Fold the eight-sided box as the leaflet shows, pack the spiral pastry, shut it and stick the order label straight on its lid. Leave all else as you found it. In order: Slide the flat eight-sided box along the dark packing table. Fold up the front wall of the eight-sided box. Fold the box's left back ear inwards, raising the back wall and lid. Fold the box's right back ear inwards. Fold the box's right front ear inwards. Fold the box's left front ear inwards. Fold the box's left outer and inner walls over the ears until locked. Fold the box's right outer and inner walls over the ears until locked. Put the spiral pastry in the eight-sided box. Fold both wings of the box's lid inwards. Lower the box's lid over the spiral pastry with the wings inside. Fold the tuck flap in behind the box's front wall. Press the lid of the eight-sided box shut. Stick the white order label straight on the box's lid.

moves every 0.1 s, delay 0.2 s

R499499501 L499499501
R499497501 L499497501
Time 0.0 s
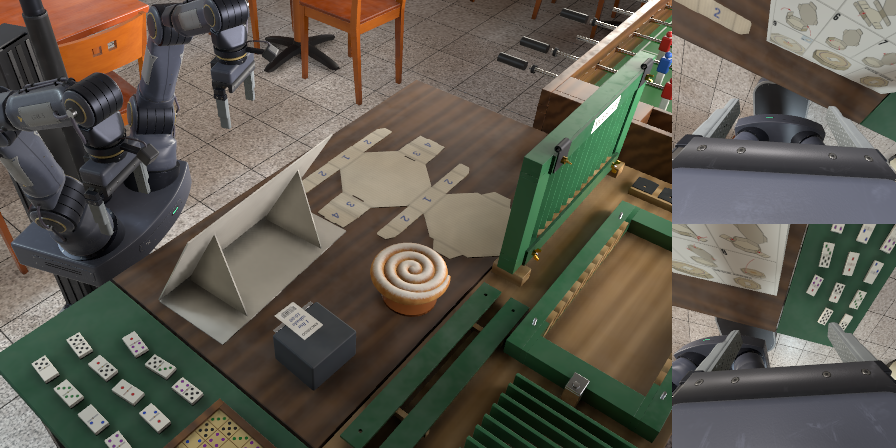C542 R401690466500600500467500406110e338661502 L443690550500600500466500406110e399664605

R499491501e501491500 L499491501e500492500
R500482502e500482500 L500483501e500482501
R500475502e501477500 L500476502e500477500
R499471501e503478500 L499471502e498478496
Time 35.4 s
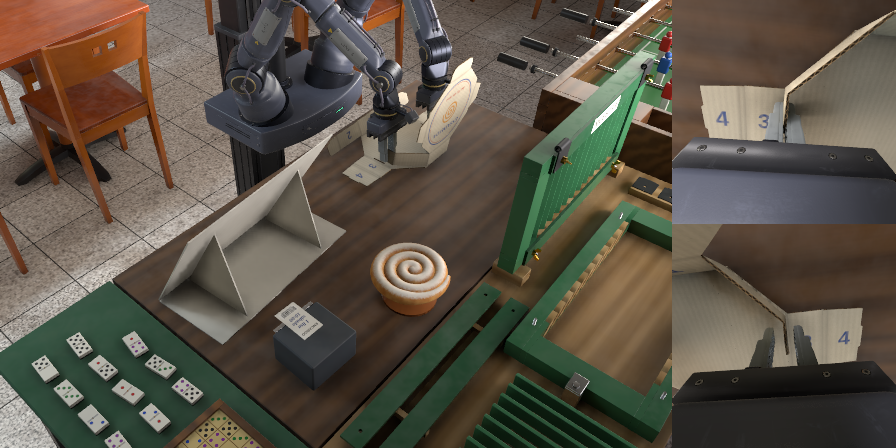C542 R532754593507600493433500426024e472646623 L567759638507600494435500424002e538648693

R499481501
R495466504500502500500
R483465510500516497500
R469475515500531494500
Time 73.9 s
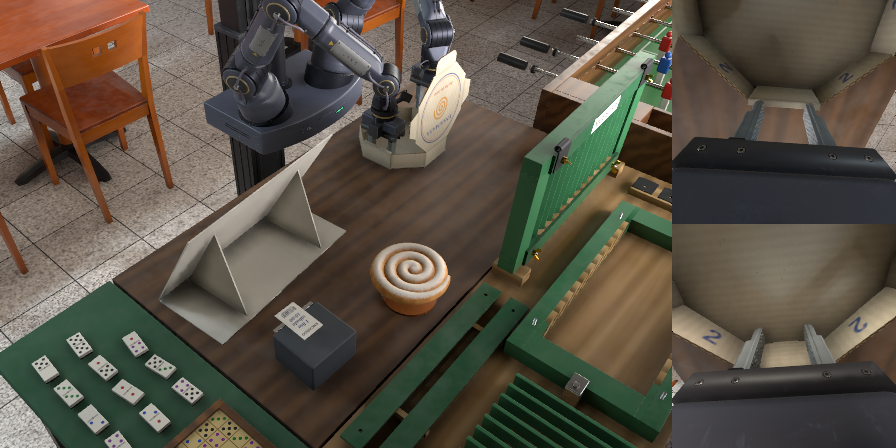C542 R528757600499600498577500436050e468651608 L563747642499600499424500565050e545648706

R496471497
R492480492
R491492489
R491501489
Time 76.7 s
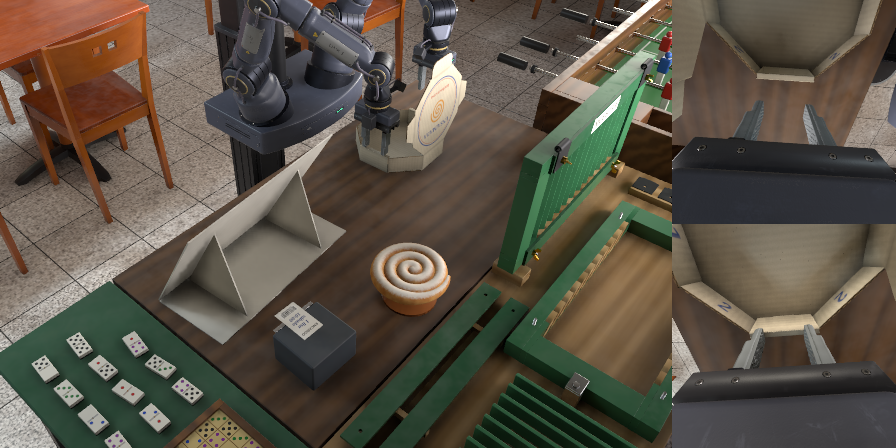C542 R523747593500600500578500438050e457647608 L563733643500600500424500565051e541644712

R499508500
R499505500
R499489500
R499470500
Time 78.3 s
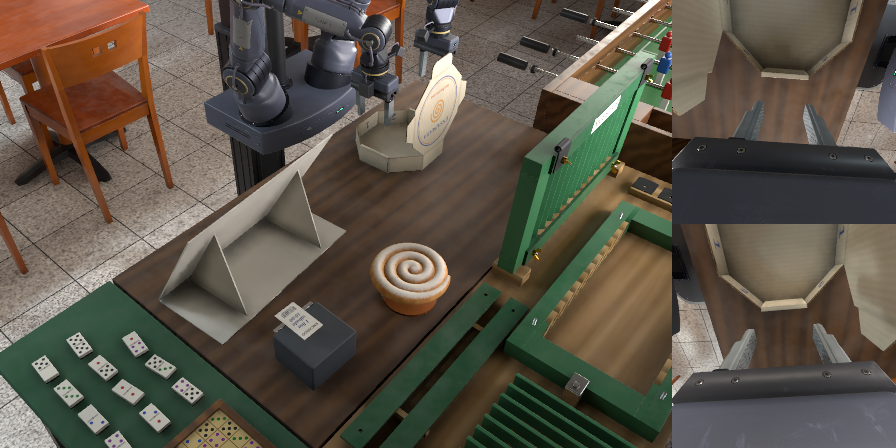C542 R521721591504600504578499438072e446642611 L563722642497600496423500564051e539643716

R497480498 L498479500
hold
hold
hold
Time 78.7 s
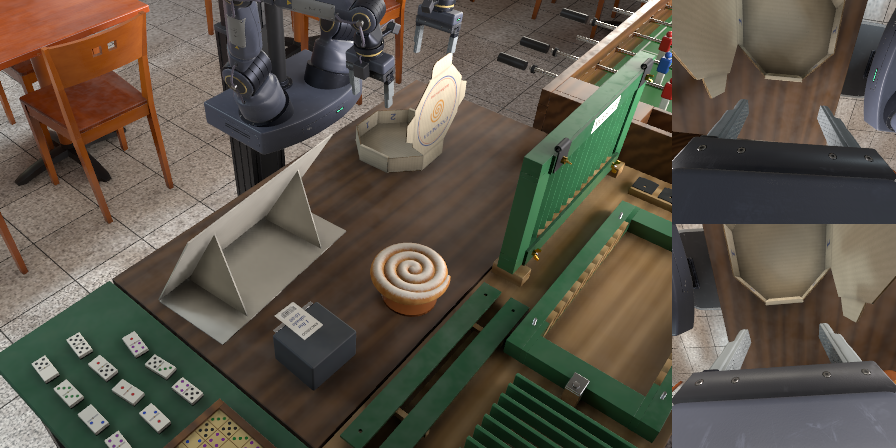C542 R519705589509599511578500438088e441641612 L562705642491599489422500563089e537641720

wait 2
R499496500e502496501 L500496501e498496498
R499490500e502490501 L500490501e498490498
R499484501e501484500 L499483500e500483498
R499479501e501480499 L499479500e501480499
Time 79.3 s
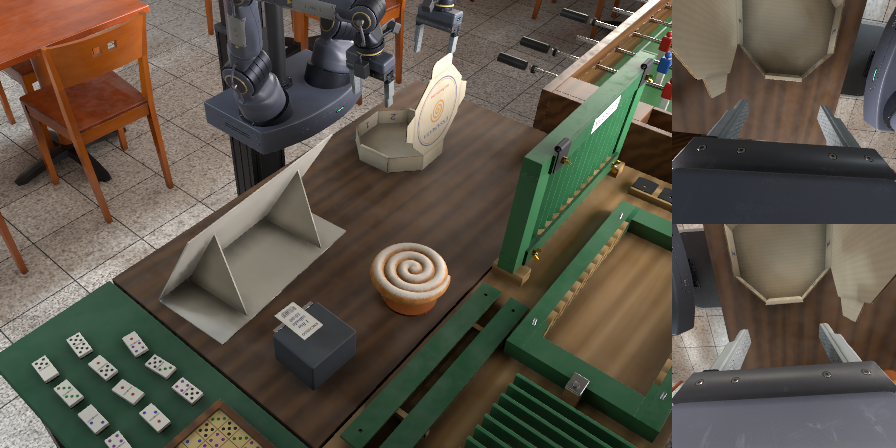C542 R519704589509599511578500438088e442641612 L562704642491599489422500563089e536641720

R499473501e501478500 L499474501e500478499
R500471500e501478500 L499472501e500478499
R499476501e501479500 L499475501e500479499
R499481501e501480499 L499480501e501480499
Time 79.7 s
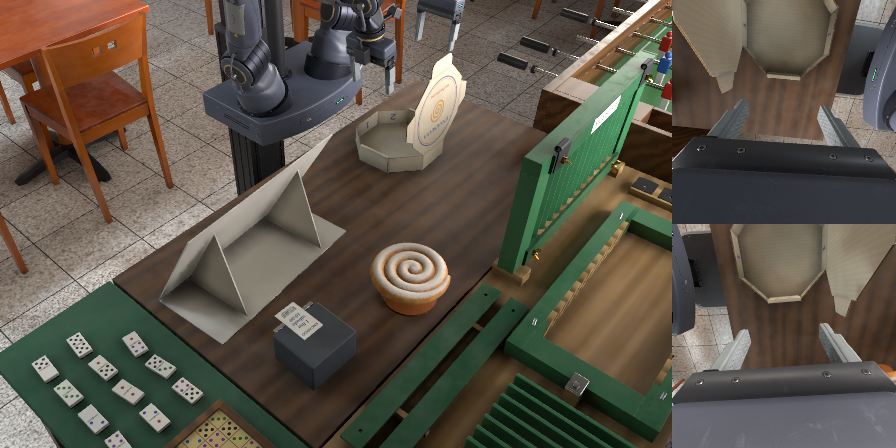C542 R519695589509599510578500438088e441633613 L562694641491599489422500563089e536633720

R499480501e501480499 L499480501e501480499
R499478500e501479499 L499479501e501479499
R499478501e501479500 L499478501e501479499
R499479501e501480500 L499479501e501480499
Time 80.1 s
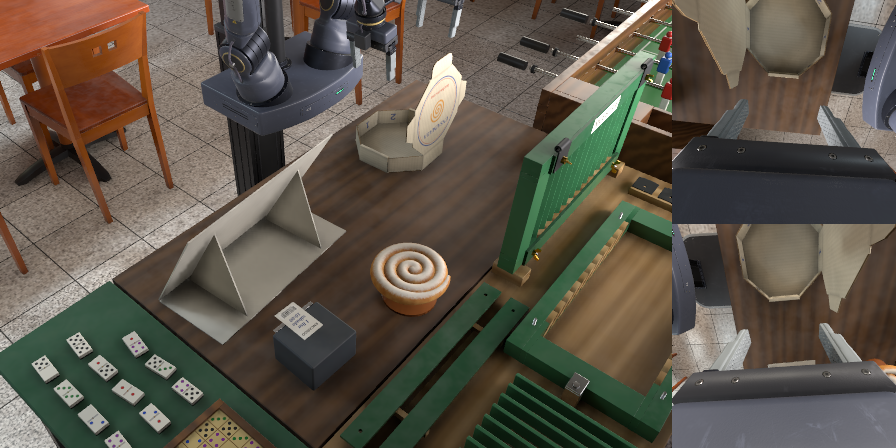C542 R519686589509599511578500437088e441624613 L562685641491599489422500563089e536624720

R499479501e501480500 L500479501e500480499
R499480501e501480499 L500480501e500480499
R500480501e501480499 L499480501e501480499
R500479500e501479499 L499479501e501479499
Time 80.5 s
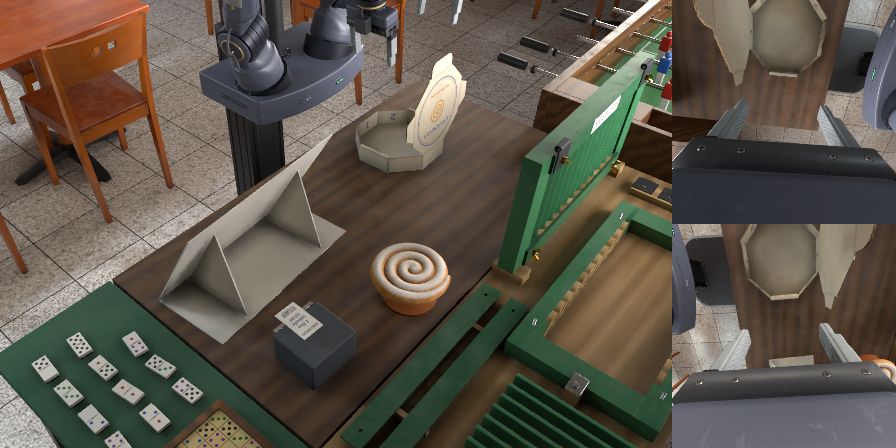C542 R519677589509599510578500437088e441615613 L562677642491599489422500563089e536615720

R499478500e501478499 L499478501e501478499
R499481501e501478499 L499481500e501478499
R499487501e501482499 L499487501e501482498
Re501490500
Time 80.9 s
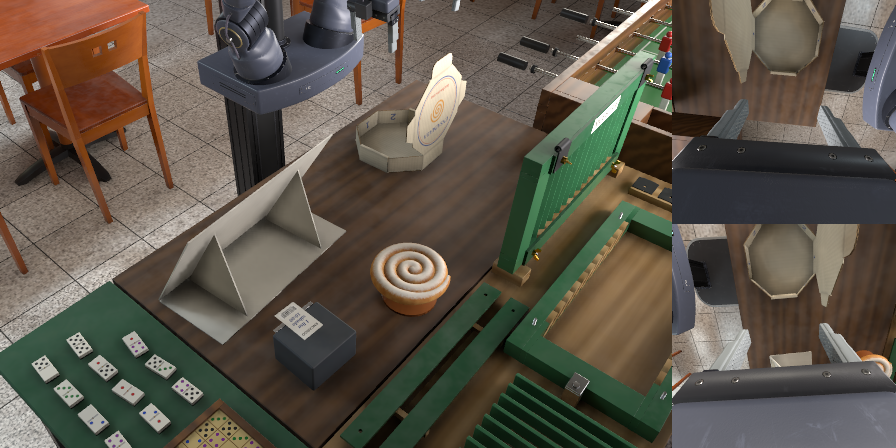C542 R519668589509599510578500437088e442606613 L562668641491599489422500563089e536606720

hold
R499499501
hold
hold
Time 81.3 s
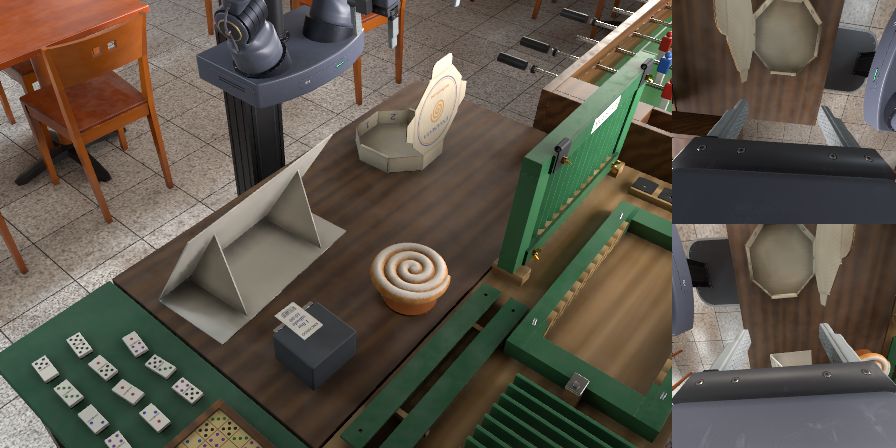C542 R519666589509599510578500437088e442601613 L562666642491599489422500563089e536601720

hold
B501497500
B504490500
B507481500
B511473500
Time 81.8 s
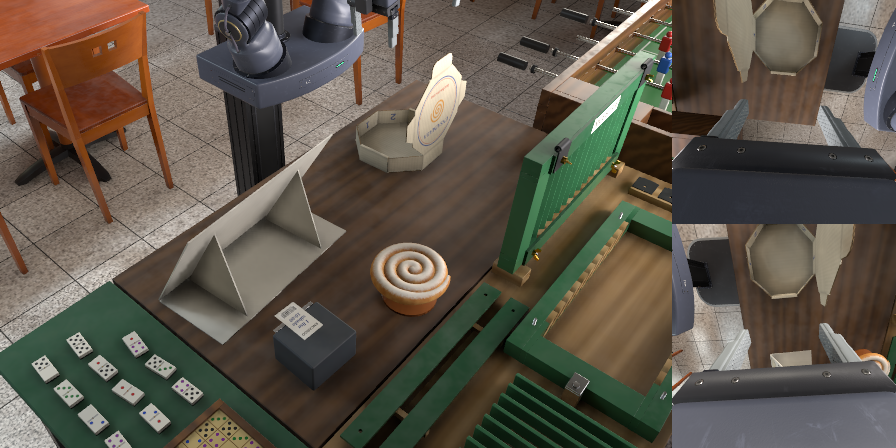C542 R519666589509599510578500438088e441602612 L562666642491599489422500563089e536601720

B514466500
B517458501
B518452501
L498498500 B520446501
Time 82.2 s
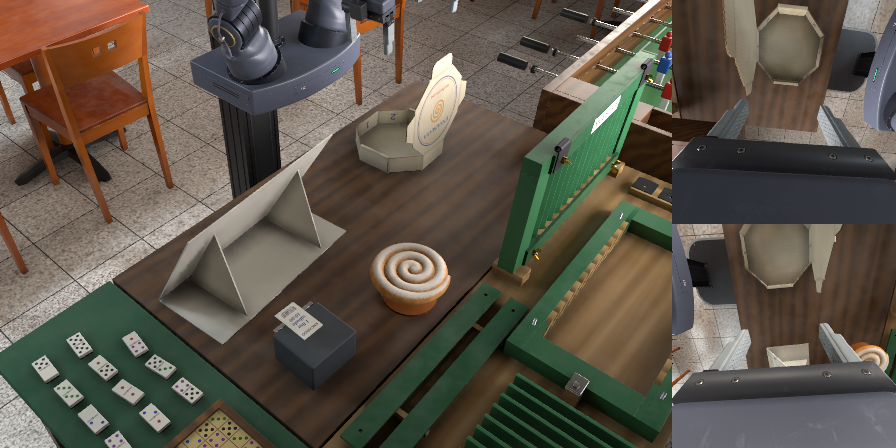C542 R516666578509599510578500437088e438602602 L558666631491599489422500563089e532601709

B523441500
B525436500
B526435500
B526434501
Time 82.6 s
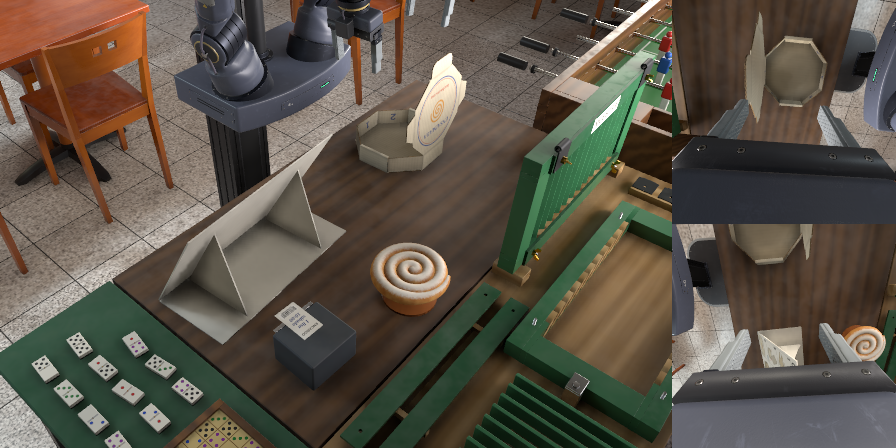C542 R508666556509599510578500438088e430602579 L550666609491599489422500563089e524601687

B527431501
B526432501
B526435500
B525437500
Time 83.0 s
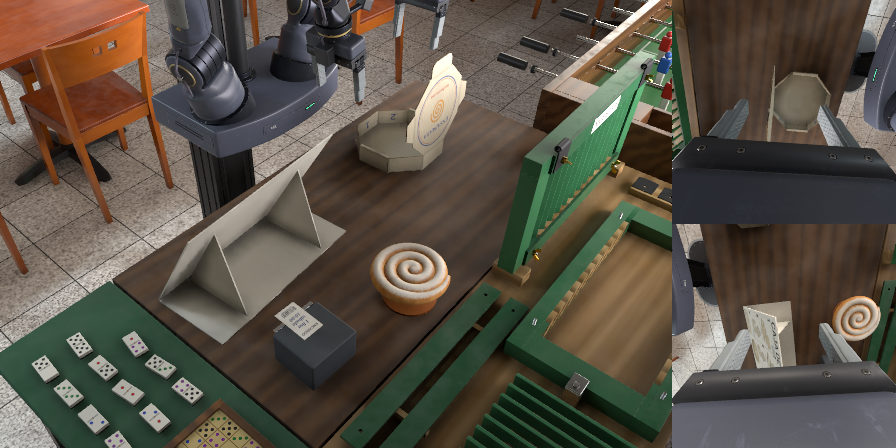C542 R498666528509599510578500438088e420602551 L540666581491599489422500563089e514601659

B523441500
B521446501
B519451501
B516458500
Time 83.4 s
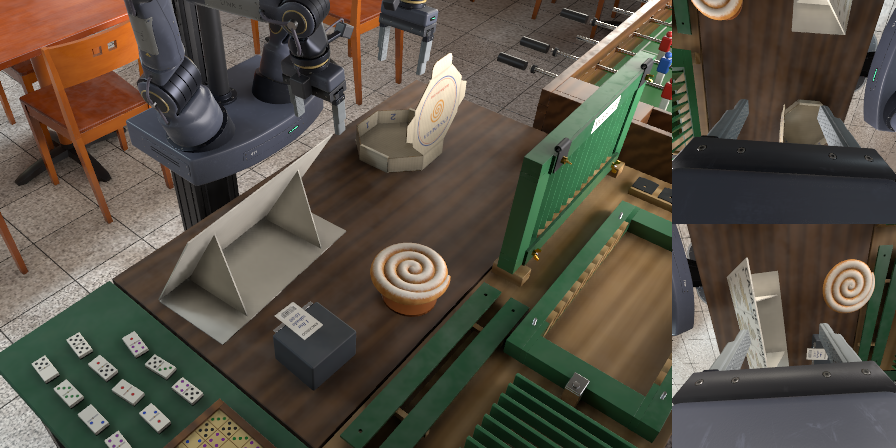C542 R489666504509599511578500438088e410602525 L531666557491599489422500563089e504601632

B513466500
B511473500
B508481500
B504489500
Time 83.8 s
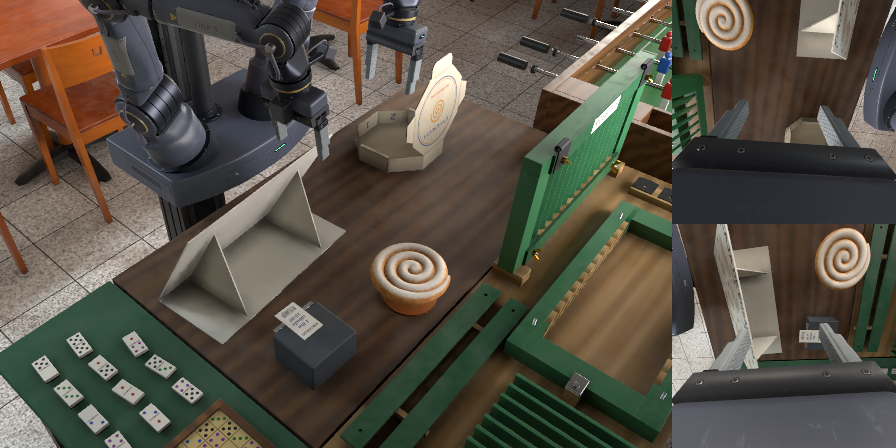C542 R481666482509599511578500438088e404602506 L523666535492599489422500563089e497601614

R500499502
hold
hold
hold
